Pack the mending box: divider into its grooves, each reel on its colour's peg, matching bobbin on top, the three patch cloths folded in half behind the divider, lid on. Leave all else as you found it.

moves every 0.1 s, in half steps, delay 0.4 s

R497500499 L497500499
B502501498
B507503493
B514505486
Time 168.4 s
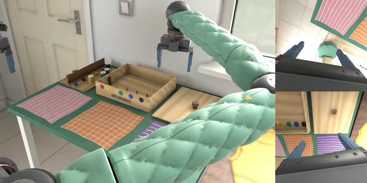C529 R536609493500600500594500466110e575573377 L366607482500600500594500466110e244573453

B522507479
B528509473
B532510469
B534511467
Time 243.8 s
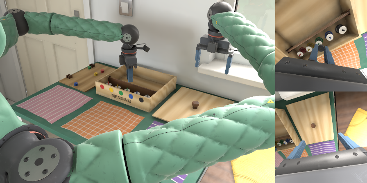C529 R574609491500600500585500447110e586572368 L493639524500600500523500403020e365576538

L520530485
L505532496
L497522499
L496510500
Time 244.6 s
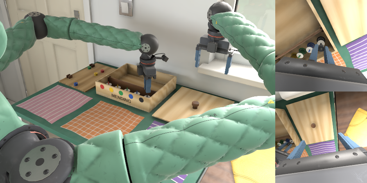C529 R574609491500600500585500447110e586572368 L511646511500600500523500403020e385578536

L498514501
L497514499
L497516499
L497514499
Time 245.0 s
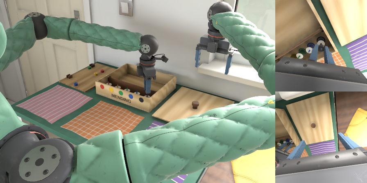C529 R574609491500600500585500447110e586572368 L511646511500600500522500403020e385579536

L497516499
L497514499
L496510500
hold
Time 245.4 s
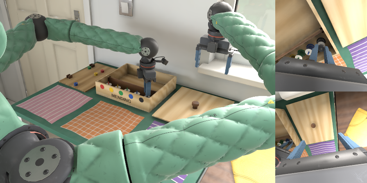C529 R574609491500600500585500447110e586572368 L511649511500600500522500403020e385581536

hold
hold
L498498501500500500510
Le524500494
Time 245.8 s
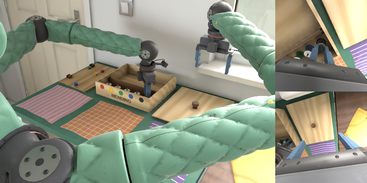C529 R574609491500600500585500447110e586572368 L511652511500600500522500403020e385582536

hold
L497500499
hold
hold
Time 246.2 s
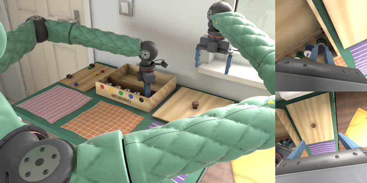C529 R574609491500600500585500447110e586572368 L511652511500600500522500403020e385582536

hold
L497490499
L497480499
L496462500
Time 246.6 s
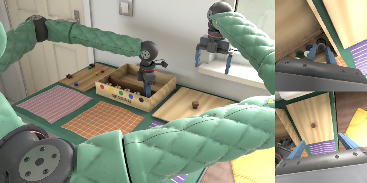C529 R574609491500600500585500447110e586572368 L511653511500600500522500403030e385582536

L490450502
L469450513e493480499
L445464525e465482504
L425478534500498500500e449496508
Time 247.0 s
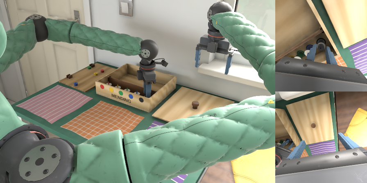C529 R574609491500600500585500447110e586572368 L511651511500600500522500403030e385581536

L417494535e441506510
L412500539500498500500e438506508
L414500538500498500503e438506507
L414500538e437508505
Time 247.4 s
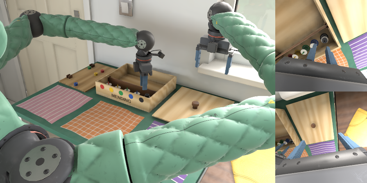C529 R574609491500600500585500447110e586572368 L505641514501600500523500403030e378576537

L412500539498498501500e434506502
L414500538498496501500
L413500541
L414500538500498500500
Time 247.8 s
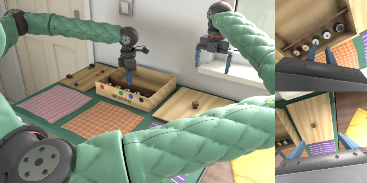C529 R573609491500600500585500447110e586572368 L488640522501600500524500403032e361576539

L414500538e439506493
L414500538501498502500e440502491
L414500538e439502489
L414500538500498500500
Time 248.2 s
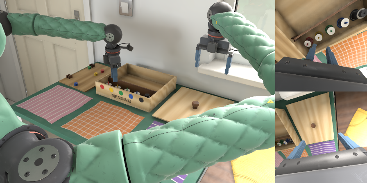C529 R574609491500600500585500447110e586572368 L470641531501600500526499403033e342578539

L414500538500498500503
L412500539500498500500
L414500538500498500500e445504482
L414500538500496500500
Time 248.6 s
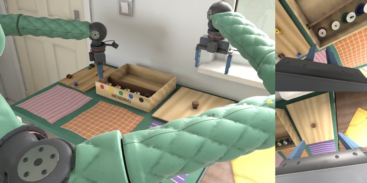C529 R573609491500600500585500447110e586573368 L452641539500600500527500404033e324579536

L418504537
L427518533
L445532523
L467544514
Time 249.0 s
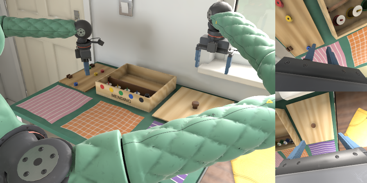C529 R573609491500600500585500447110e586573368 L435640547501600500528500404036e307582532

L485548506
L496548502e519508509
L497548499
L497544499500498500500
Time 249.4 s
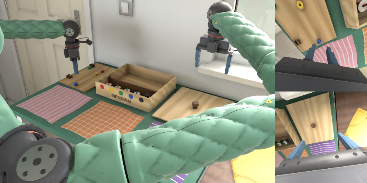C529 R573609491500600500585500447110e586573367 L420644554501600500530500405036e295585527

L495544498
L497534499
L497524499
L500512500
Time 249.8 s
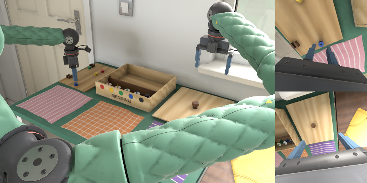C529 R574609491500600500585500447110e586573368 L419654555500600500530500404036e294588527

hold
hold
L497500499
L497500499500500500495
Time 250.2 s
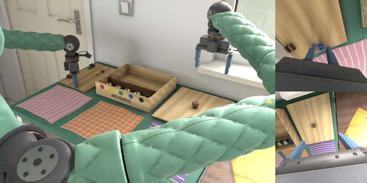C529 R573609491500600500585500447110e586573368 L418661555500600500531500405036e295591527

hold
L497500499500500500495
L497500499500500500495
hold
L498500501500500500495
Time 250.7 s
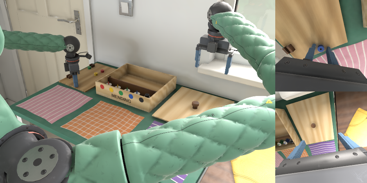C529 R574609491500600500585500447110e586573367 L419662555500600500531500405032e295591527

hold
L497500499500500500495
hold
hold
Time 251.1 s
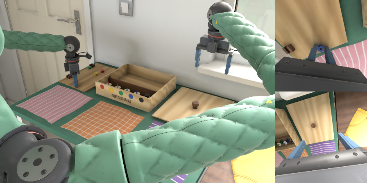C529 R574609491500600500585500447110e586573367 L419662555500600500531500405021e295591527

hold
L498500501502500499495
hold
L497500499
L497500499499500498504
hold
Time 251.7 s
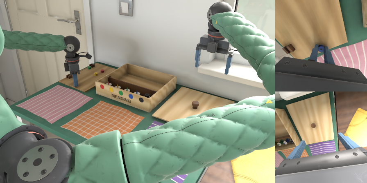C529 R574609491500600500585500447110e586573368 L419662555500600500531500405020e295591527

hold
L497492499
L497482499
L497464499e513482505
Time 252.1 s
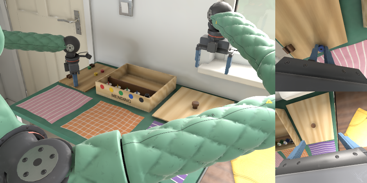C529 R574609491500600500585500447110e586573368 L419662555500600500531500405020e295591527

L497452499e518474506
L497440499
L497436499
L507434495
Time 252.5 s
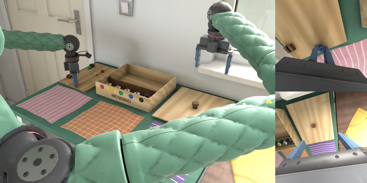C529 R574609491500600500585500447110e586573368 L419660555501600500531500405020e294591527

L522440491
L548460480
L567484470499498503500e579478532
L579496465e586480534
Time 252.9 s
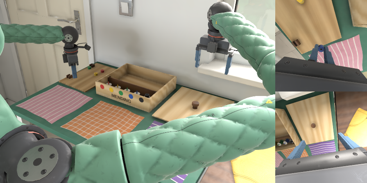C529 R574609491500600500585500447110e586573367 L419648555501600500531500405020e294586526

L580498464500498500500e587484531
L580502462501498497500e588490528
L580500462501496497500e591490527
L576498464e594488523
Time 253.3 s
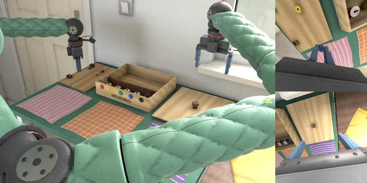C529 R574609491500600500584500447110e586573367 L428640551500600500531500405020e302582530

L580500462
L581500462500498500500
L580500464
L580500464499498498500e599494513
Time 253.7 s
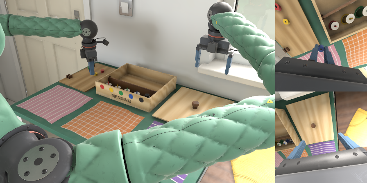C529 R574609491500600500585500447110e586573368 L445639543500600500533500406020e317579535

L580500462499496498500e603490509
L578498463e600492506
L580500462500498500500e606496503
L579500465500498500500e602500501
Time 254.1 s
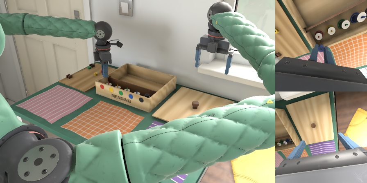C529 R574609491500600500585500447110e586573368 L462639535500600500534500406020e335578538

L580500462e607500496
L575502466499498498500e604502493
L566506470501498497500
L543518478
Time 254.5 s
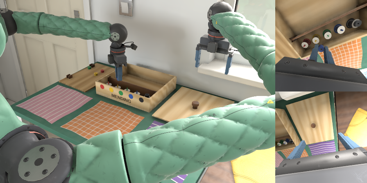C529 R574609491500600500585500447110e586572368 L480639528500600500536500407020e352576539

L518530490
L503530497
L499522498
L497510499500498500500
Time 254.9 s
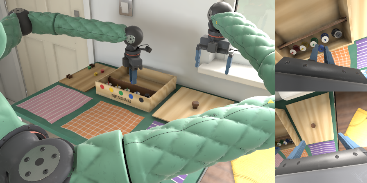C529 R574609491500600500585500447110e586572368 L496640520500600499538499407020e369575538

hold
L498500501500500500500
hold
hold
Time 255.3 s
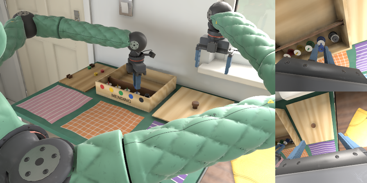C529 R573609491500600500585500447110e586572368 L499646519501600500538500407020e372578538

L496504500
L496510500
L497514499
L497514499
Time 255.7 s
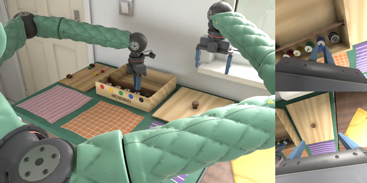C529 R574609491500600500585500447110e586572368 L499646519500600500538500408020e372579538

L497514499
L497516499
L497516499
L497514499e523504497
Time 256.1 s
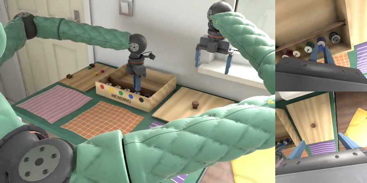C529 R574609491500600500585500447110e586572368 L499648519500600500538500408020e372580538

L497508499e524500496
Le523502497
hold
hold
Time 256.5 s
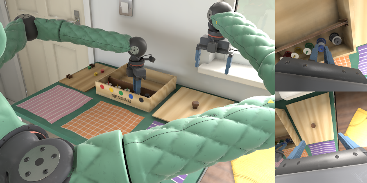C529 R574609491500600500585500447110e586572368 L499651519500600500538500408020e373582538

L498500501500500500510
hold
hold
hold
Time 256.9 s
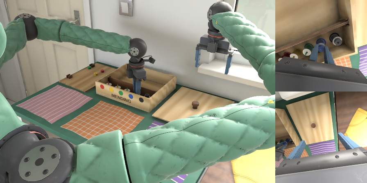C529 R574609491500600500585500447110e586572368 L499652519500600500538500408020e373581538

hold
hold
L497490499
L497480499
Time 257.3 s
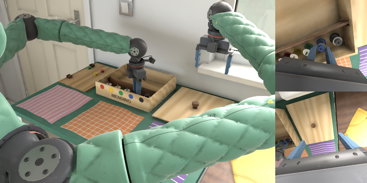C529 R574609491500600500585500447110e586572368 L499652519500600500538500408029e373581538

L496462500
L492450506500498500500
L476450525500494500500
L459464547500490500500e478488500
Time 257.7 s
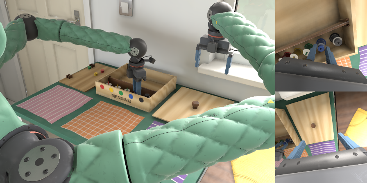C529 R574609491500600500585500447110e586572368 L499652519500600500538500408030e373581538

L444482563500488500500e462496503
L440494569500486500500e462500503
L439500571500486500500
L441500570500486500500
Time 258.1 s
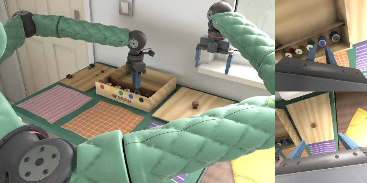C529 R574609491500600500585500447110e586572368 L497643521500600500540500408030e370577538

L439500571500486500500
L437500572500486500500e468506501
L437500572500486500500e471500499
L437498572500484500503
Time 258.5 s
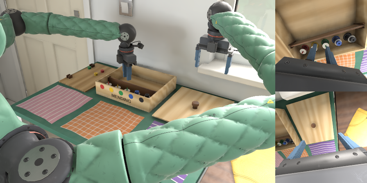C529 R573609491500600500585500447110e586572368 L486641535500600500548500412030e358576539

L438498569502484499500
L437500572502486499500
L437500572500486500500e478506499
L439500571501486502500e484502498
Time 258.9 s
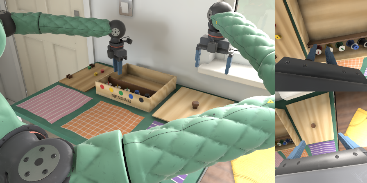C529 R574609491500600500585500447110e586572368 L473641551500600499557499418030e346578539

L439500571501486502500e484506498
L439502571500484500500e487508499
L439500571500484500500e488504498
L440498569502486499500e491506499
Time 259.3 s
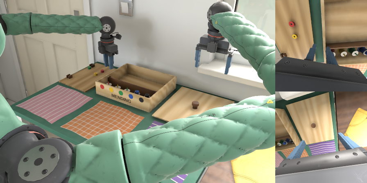C529 R573609491500600500585500447110e586572368 L461641566501600499566499425033e335579538

L439500571502486499500e493504499
L439500571500486500500
L439500571500486500500
L439504567500486500500
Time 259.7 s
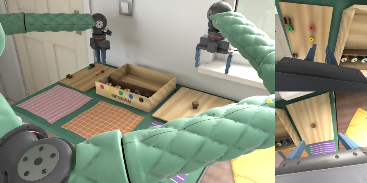C529 R574609491500600500585500447110e586572367 L448641581500600499574499432033e328580537

L447516559503488501500
L458530546503490501500e510510504
L475544528e516516506
L489548511500498500500e518518506
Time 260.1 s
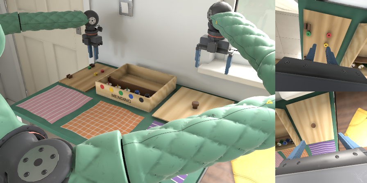C529 R574609491500600500585500447110e586573367 L436641596500600499580499440033e323582536

L494550502e518520506
L497546499e518520506
L497546499e518520506
L497544499e523518508
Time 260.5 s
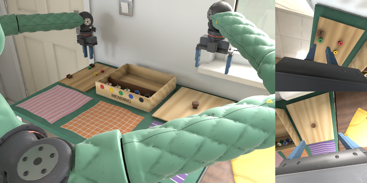C529 R574609491500600500585500447110e586572367 L428646606500600500584500446033e321584536

L497534499
L497524499
L497512499
hold
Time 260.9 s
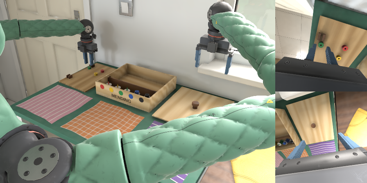C529 R574609491500600500585500447110e586573367 L428656607500600500584500446033e322588537

hold
hold
L497500499500500500495
hold
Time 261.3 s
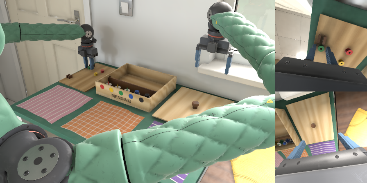C529 R574609491500600500585500447110e586572367 L427662607500600500584500446033e322590537

L497500499500500500495
L498500501500500500495
hold
L497500499499500498495
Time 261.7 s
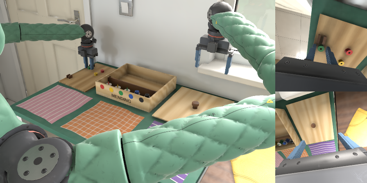C529 R574609491500600500585500447110e586572367 L427662607500600500584500446033e322590537

L497500499499500498495
L497500499500500500495
L497500499502500499495
hold
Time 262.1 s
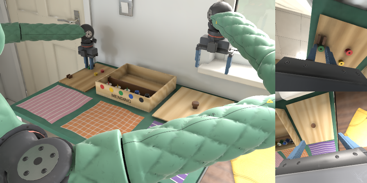C529 R574609491500600500585500447110e586572367 L428662607500600500584500446025e322590537

L496500500500500500495
L497500499500500500504
hold
hold
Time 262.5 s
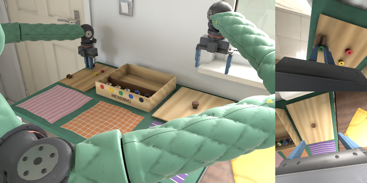C529 R574609491500600500585500447110e586572367 L428662607500600500584500446020e322591537

L498492501
L498482501
L497464499
L497448499
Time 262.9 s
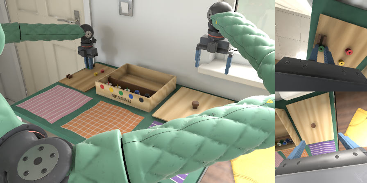C529 R574609491500600500585500447110e586572367 L427662607500600500584500446020e321591537

L497438499e521474504
L499434498e520470502
L506432489e523470503
L516442476498502501500e522476501
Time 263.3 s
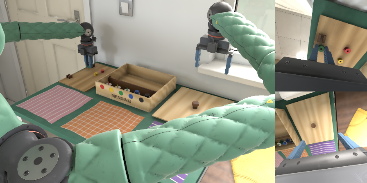C529 R574609491500600500585500447110e586572367 L427658607500600500584500446020e321589537

L531462455498504501500e525482503
L545484438500506500500e528490505
L550496429500506500500e531494507
L552500426500506500500e534498508
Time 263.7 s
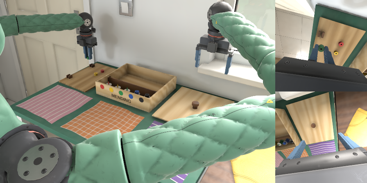C529 R574609491500600500585500447110e586572367 L428644606500600500584500446020e321583536

L553500426500508500500e538498508
L553500426500508500500e542494508
L553500426497506499500e547492509
L552500426497506499500
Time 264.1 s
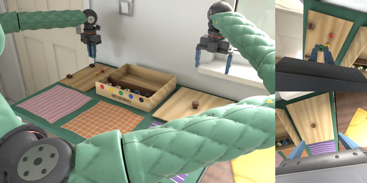C529 R574609491500600500585500447110e586572367 L437639594500600500582500443020e323580536

L552500428500508500500
L552500428500508500500
L553500426499506498500e558494508
L553500426499506498500e557492506
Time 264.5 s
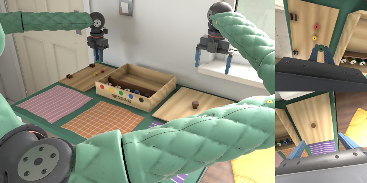C529 R574609491500600500585500447110e586573367 L448639579500600500579500439020e327579537

L552500426500508500500e561496507
L552500426498508501500e568496506
L552500426498506501500e570496506
L553500426500506500500e573494504
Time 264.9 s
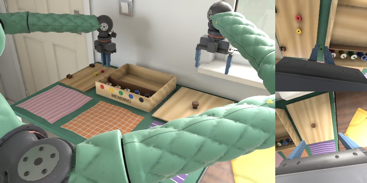C529 R574609491500600500585500447110e586572367 L460639563500600500576500435020e334578538

L553500426499506498500e572494502
L552500426499508498500
L549502432500508500500
L544506438500506500500
